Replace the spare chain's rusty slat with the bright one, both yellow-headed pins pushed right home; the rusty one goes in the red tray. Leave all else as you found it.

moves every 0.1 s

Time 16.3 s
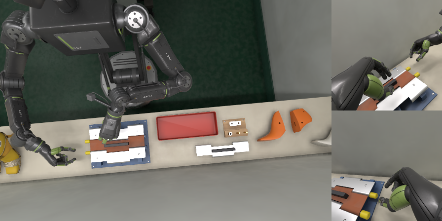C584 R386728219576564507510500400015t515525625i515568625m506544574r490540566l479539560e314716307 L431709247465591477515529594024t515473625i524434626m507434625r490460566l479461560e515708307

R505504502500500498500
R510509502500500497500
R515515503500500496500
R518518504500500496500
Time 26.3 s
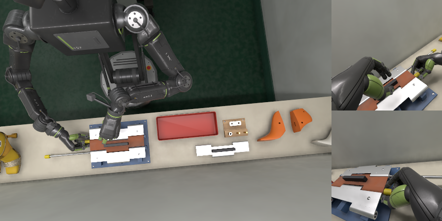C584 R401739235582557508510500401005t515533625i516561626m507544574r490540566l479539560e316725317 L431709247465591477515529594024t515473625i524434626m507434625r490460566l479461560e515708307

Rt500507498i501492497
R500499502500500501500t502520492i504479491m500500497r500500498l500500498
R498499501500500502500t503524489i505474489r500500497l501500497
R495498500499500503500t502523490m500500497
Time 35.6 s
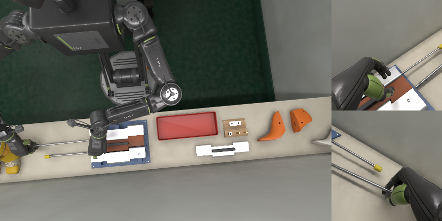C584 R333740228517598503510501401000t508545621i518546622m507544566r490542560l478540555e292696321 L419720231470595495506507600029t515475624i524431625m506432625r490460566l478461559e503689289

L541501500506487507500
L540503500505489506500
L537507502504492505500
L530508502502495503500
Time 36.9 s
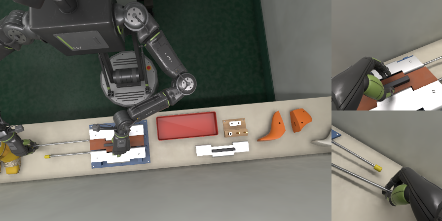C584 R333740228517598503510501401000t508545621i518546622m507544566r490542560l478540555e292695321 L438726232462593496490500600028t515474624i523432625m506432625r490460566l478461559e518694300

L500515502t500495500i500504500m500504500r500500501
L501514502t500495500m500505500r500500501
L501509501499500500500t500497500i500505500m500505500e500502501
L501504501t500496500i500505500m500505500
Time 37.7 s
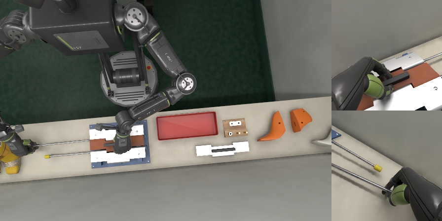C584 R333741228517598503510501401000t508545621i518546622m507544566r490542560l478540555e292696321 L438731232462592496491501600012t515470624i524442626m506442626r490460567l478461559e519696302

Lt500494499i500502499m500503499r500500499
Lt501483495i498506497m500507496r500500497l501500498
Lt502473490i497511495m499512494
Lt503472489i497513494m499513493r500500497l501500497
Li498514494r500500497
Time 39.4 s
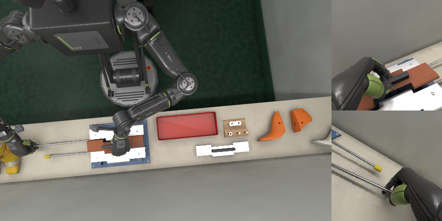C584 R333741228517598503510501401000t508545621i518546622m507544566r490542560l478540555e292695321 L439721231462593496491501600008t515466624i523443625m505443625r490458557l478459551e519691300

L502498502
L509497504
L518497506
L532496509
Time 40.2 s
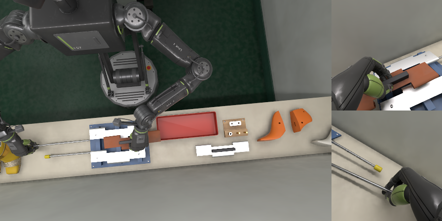C584 R334740228517598502510501401000t508545621i518546622m507544566r490542560l478540555e292695321 L462720237462592495490501600008t515466624i523443625m505443625r490458556l478459551e535687316

L551498515e525488538
R500498501 L551498515e522487539
L551499515e518485537
L550500514
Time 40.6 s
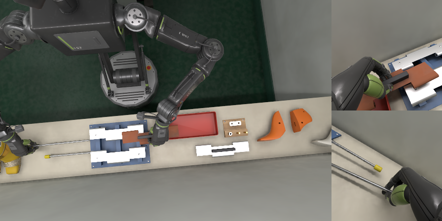C584 R333740228517598502510501401000t508545621i518546622m507544566r490542560l478540555e292696321 L484720244462592496491501600008t515466624i523443625m505443625r490458556l478459551e545681333

L547501514501499500500
L548502514
L549502514t502474490r500499499l500499500
L550503514
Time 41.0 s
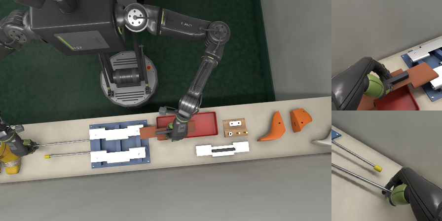C584 R334740228517598503510501401000t508545621i518546622m507544566r490542560l478540555e292696321 L505722249462592496490500599008t515466624i523443625m505443625r490458556l478459551e549676347

L548504514
L542506513
L535508511
L525507508500500499500
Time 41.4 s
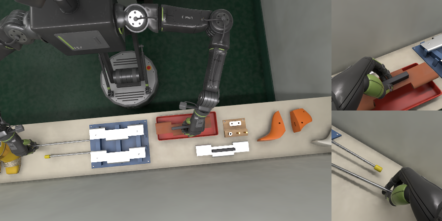C584 R334740228517598502510501401000t508545621i518546622m507544566r490542560l478540555e292696321 L523725254462592496490500599008t515467624i523443625m505444625r490457556l478458551e550672355

L516504505
L508501504
hold
L499497501
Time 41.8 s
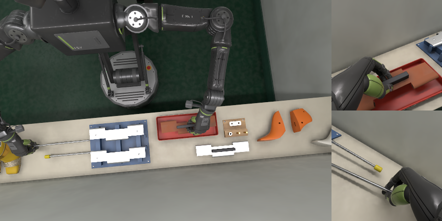C584 R334740228517598503510501401000t508545621i518546622m507544566r490542560l478540555e292696321 L528727256463593496490500599008t515467624i523443625m505444625r490457556l478458551e550671357

hold
L499498501
L499503501
L498508501499501501500
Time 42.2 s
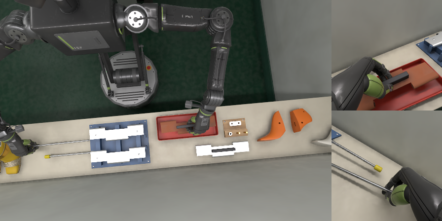C584 R334740228517598502510501401000t508545621i518546622m507544566r490542560l478540555e292696321 L528728256463593496490500599008t515467624i523443625m505444625r490457556l478458551e550671357

L497515501499502501500
L497519500499502501500t501474489i498512495
L498518500
L499515501500501501500t501480492i499509496m501511494
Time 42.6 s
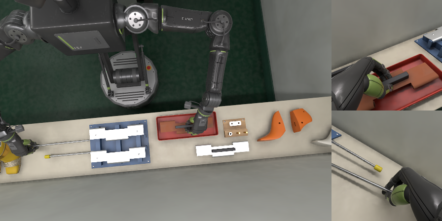C584 R334740228517598503510501401000t508545621i518546622m507544566r490542560l478540555e292696321 L527736255461592496492501600008t514466624i522443625m504443625r490457556l478458551e550674355

L499509501t501493498i500503499m500504498
L499504501t501501500i500499500m500499500
L500500501t501503500i500496500m499497500
Lt500504500i500495500m499495500
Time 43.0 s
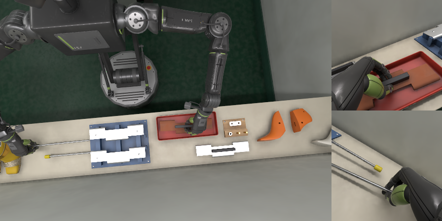C584 R334740228517598502510501401000t508545621i518546622m507544566r490542560l478540555e292696321 L526739255461592496493501600013t514469624i523441625m505441625r490457556l478458551e550675354

Lt500508500i500490500m500489500r500502504l501502503
Lt500506500m501491500r500501503l500501504
Lt501503500i501495500m502495500r500502507l500501504
Lr500501504l500501502
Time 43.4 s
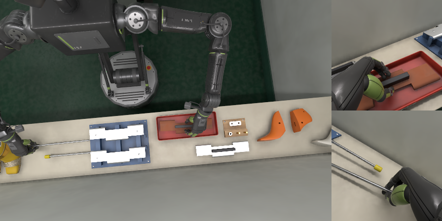C584 R334740228517598503510501401000t508545621i518546622m507544566r490542560l478540555e292696321 L527739255461592496493501600029t515475624i523432625m505432625r490459560l478459554e550675354

Ll501502504
Lr500500502
L499499501r500500502
Lr500500502l500500502
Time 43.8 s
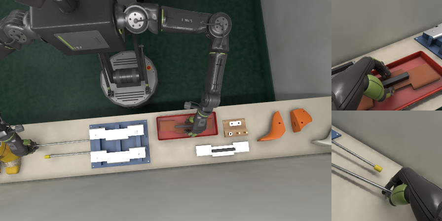C584 R334740228517598502510501401000t508545621i518546622m507544566r490542560l478540555e292696321 L526739255461592496493501600028t515475624i524432625m506432625r490460564l479461558e550675354

L499499501r500500502
Lr500500502
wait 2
L500493501i500499500m500499500
L500487501
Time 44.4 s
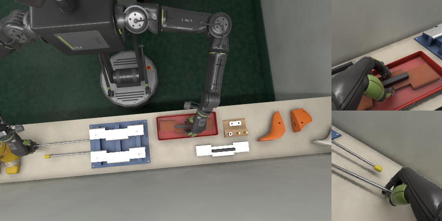C584 R334740228517598503510501401000t508545621i518546622m507544566r490542560l478540555e292696321 L526738255461592497493501600028t515475624i524432625m506432625r490460566l478461559e550675354

L501480500
L503475499500500499500
L513476492500499495500
L525480484501499490500
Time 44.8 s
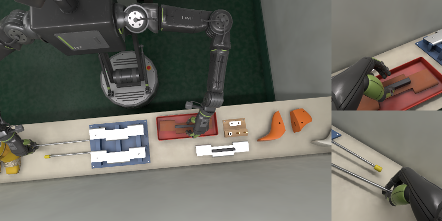C584 R334740228517598502510501401000t508545621i518546622m507544566r490542560l478540555e292696321 L529729254464593496492501600029t515475624i524431625m506431625r490460566l478461559e550673355

L533485477501500488500
L537489474501500486500e496507474
L538493474501499485500e495505471
L539495475501499485500e494504470
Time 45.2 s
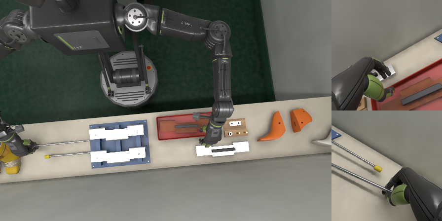C584 R334740228517599502510501401000t508545621i518546622m507544566r490542560l478540555e292695321 L545725243482598498491501600029t515475624i524431625m506431625r490460566l478461559e548676344

L540498474501499485500
L541499473501499484500
L540502473501499484500
L537504475501500485500
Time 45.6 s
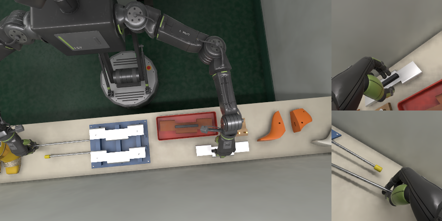C584 R334740228517599502510501401000t508545621i518546622m507544566r490542560l478540555e292696321 L563725231504600500490500600029t515475624i524431625m506431625r490460566l478461559e544678329

L529503481501500488500
L519502488501499492500
L510501495500499495500
L503499499
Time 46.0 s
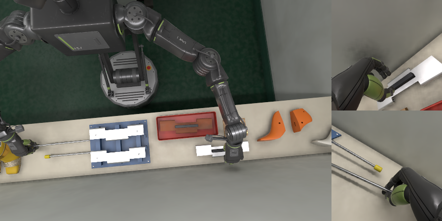C584 R334740228517598503510501401000t508545621i518546622m507544566r490542560l478540555e292696321 L573727225517599502490500599029t515475624i524431625m506431625r490460566l478461559e539679319

hold
hold
L500506501t500499500i500499500
L500514501500501500500t500494499i500501500m500502500r500500499
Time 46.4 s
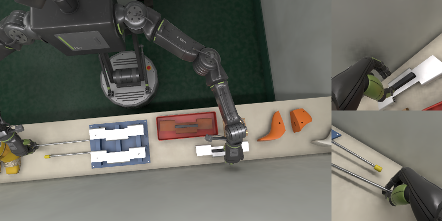C584 R334740228517598502510501401000t508545621i518546622m507544566r490542560l478540555e292696321 L573727225517598502489500599029t515475624i524431625m506431625r490460566l478461559e539679319

L500520501t500499500i500502500r499500500
L500523501t500494499i499503500m500503499r500500499
L500521501t500501500i500499500m500499500r500500501
L499517501t500497500i500504500m500504500
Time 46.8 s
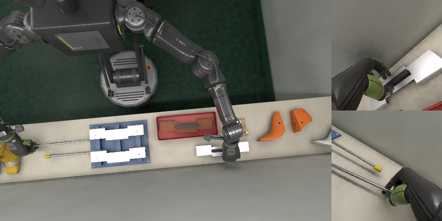C584 R334740228517598502510501401000t508545621i518546622m507544566r490542560l478540555e292696321 L573737225517599502490500600022t515471624i523433625m506433625r490460566l478461559e538683318

L499510501t500498501
L500504502
L500500502t500497500i500504500m500504500
Lt500495500i500504500m500504500
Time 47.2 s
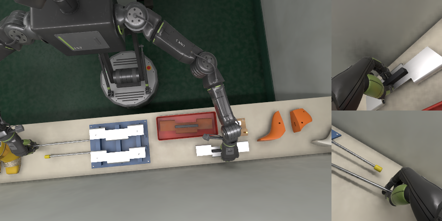C584 R334740228517598502510501401000t508545621i518546622m507544566r490542560l478540555e292696321 L573740225517599502490500600016t515469625i524437625m506437625r490460566l478461559e537684318

Lt500495500i500504500m500504500
Lt500501500i500504500m500504500
Lt500501499i500504500m500505500
Lt500494498i500501499m500501499
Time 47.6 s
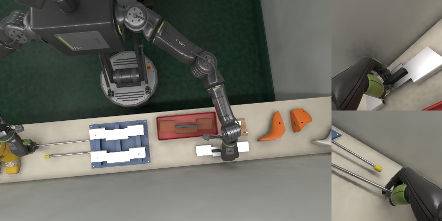C584 R334740228517598503510501401000t508545621i518546622m507544566r490542560l478540555e292696321 L573740225517599501490500600012t515468625i524441626m506441626r490460566l478461559e537684318

Lt501484496i499504499m500504498r500500498l501500498
Lt502476492i498506497m500506496r500500497
Lt502476492i498509497m499509496l501499497
L499497500t502478492i498510496m499510495r500500497
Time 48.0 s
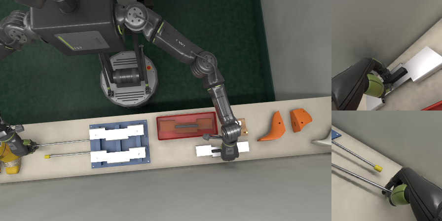C584 R334740228517598502510501401000t508545621i518546622m507544566r490542560l478540555e292696321 L573740225517599502490500600009t515465624i523441625m507441625r490460564l479461557e537684318

L499495500t502479492r500500497l501500498
L500492500r500500497l500500498
L500485501r500500497l500500498
L499478502
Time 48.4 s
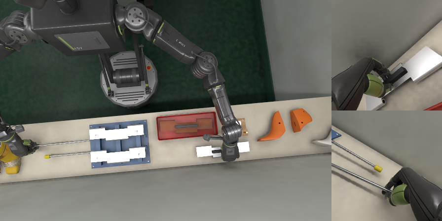C584 R334740228517599503510501401000t508545621i518546622m507544566r490542560l478540555e292696321 L574738225517599502490500600009t515464624i523441625m506441625r490460561l479460555e538684318

L499473502r500499497l500499498
L499469501
L499472500
L499478501r500499498l500499498
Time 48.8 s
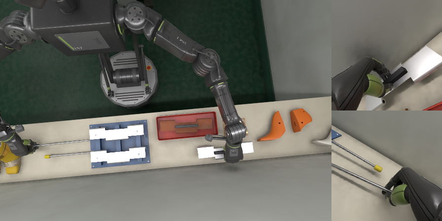C584 R334740228517599502510501401000t508545621i518546622m507544566r490542560l478540555e292696321 L574727225517599501490500600009t515464624i523441625m506441625r490459558l479459553e539680319

L499488502
L499494501
Lr499499499
hold
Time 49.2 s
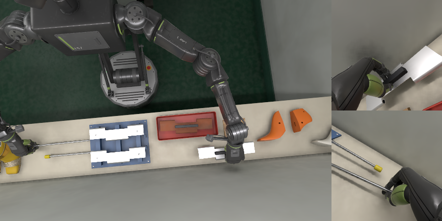C584 R334740228517599503510501401000t508545621i518546622m507544566r490542560l478540555e292696321 L574725225517599502490500600009t515464624i523441625m506441625r490458556l478458551e539679319

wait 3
L498496502
hold
hold
L499498501
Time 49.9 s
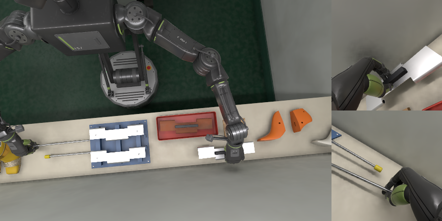C584 R334740228517598502510501401000t508545621i518546622m507544566r490542560l478540555e292696321 L573724225517599502490500600009t515464624i523441625m506441625r490458556l478458551e539679320

hold
L495497501
L489495502e502497505
L477493503e505496509
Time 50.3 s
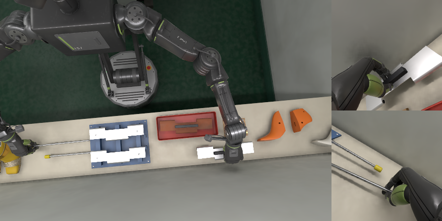C584 R334740228517599503510501401000t508545621i518546622m507544566r490542560l478540555e292695321 L571724225517599502490500600009t515464624i523441625m506441625r490458556l478458551e540678321

L463491503e506498512
L453491503e505498510
L450489503
L449490503
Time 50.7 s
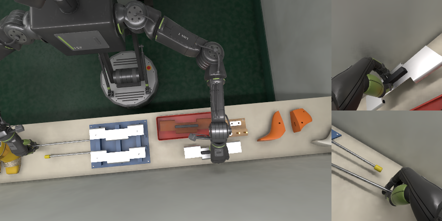C584 R334740228517599503510501401000t508545621i518546622m507544566r490542560l478540555e292695321 L553721226517598501490500600009t515464624i523441625m506441625r490458556l478458551e542677325

L448492503
L448492503
L450492503
L451493504t501480492m499511495r500499500
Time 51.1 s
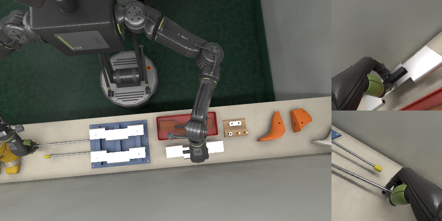C584 R334740228517598503510501401000t508545621i518546622m507544566r490542560l478540555e292695321 L531719227517598501490500600009t515464624i523441625m506441625r490458556l478458551e542678324

L451494503e493499486
L451495503
L449495503
L448496504
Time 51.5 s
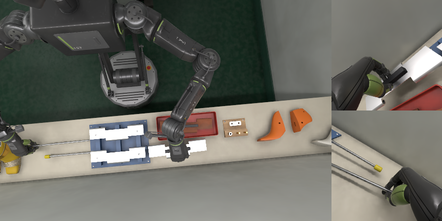C584 R334740228517598503510501401000t508545621i518546622m507544566r490542560l478540555e292695321 L510718227517598501490500600009t515465624i523441625m505441625r490457556l478458551e538678318

L449497504
L451498504
L450499504e480502475
L449500503e476502473
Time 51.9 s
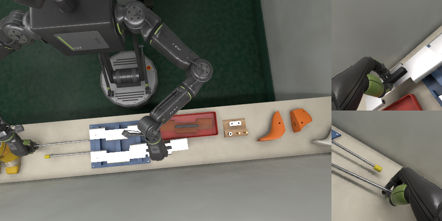C584 R333740228517598503510501401000t508545621i518546622m507544566r490542560l478540555e292695321 L488718229517598501490500600009t515465624i523441625m505441625r490457556l478458551e531680308

L449500503e474502473
L451501504
L452501504
L452502504
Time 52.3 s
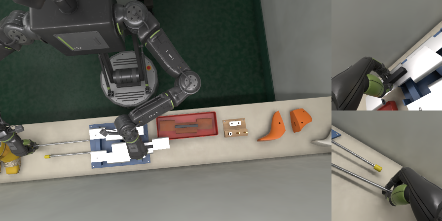C584 R333741228517598503510501401000t508545621i518546622m507544566r490542560l478540555e292696321 L466719230517598501490500600009t515465624i523441625m505441625r490457556l478458551e519682297

L450503504
L451503503
L457503503e467502483
L466505503e472501487
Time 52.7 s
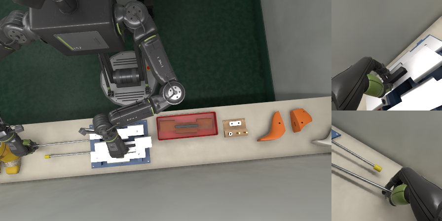C584 R333741228517598503510501401000t508545621i518546622m507544566r490542560l478540555e292695321 L445722230517598502490500600009t515465624i523441625m505441625r490457556l478458551e504684288

L476505503e479503492
L485505503e485504495
L492503502e491502497
L497501501e494501498
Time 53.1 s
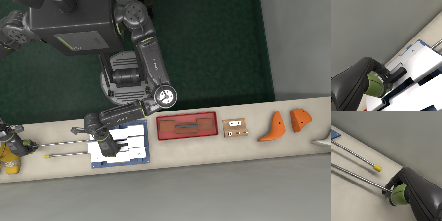C584 R333741228517598503510501401000t508545621i518546622m507544566r490542560l478540555e292696321 L437725231517598502490500600009t515465624i523441625m505441625r490457556l478458551e498685286

Le497500499
Lt500480493i499511496
hold
hold
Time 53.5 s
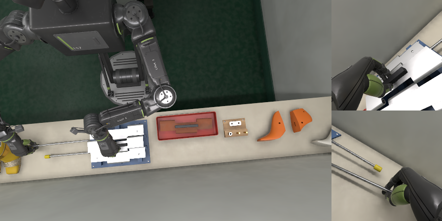C584 R333740228517598503510501401000t508545621i518546622m507544566r490542560l478540555e292695321 L437725231517599502490500600009t515465624i524441625m505441625r490457556l478458551e497686286

hold
hold
L503498501
hold
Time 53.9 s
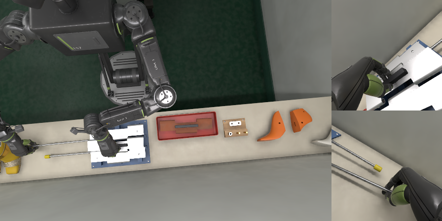C584 R333741228517598503510501401000t508545621i518546622m507544566r490542560l478540555e292695321 L437725231517599502490500600009t514465625i524442625m505441625r490457556l478458551e498686286

hold
hold
L500499502500499500500
L500501502
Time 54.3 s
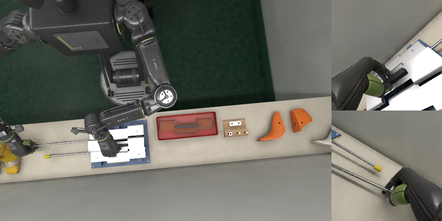C584 R333740228517598503510501401000t508545621i518546622m507544566r490542560l478540555e292695321 L438725231517599502490500599009t514465625i524442625m505441625r490457556l478458551e498686286

L501504502501498500500
L501505502
L500506502501499501500
L500507502
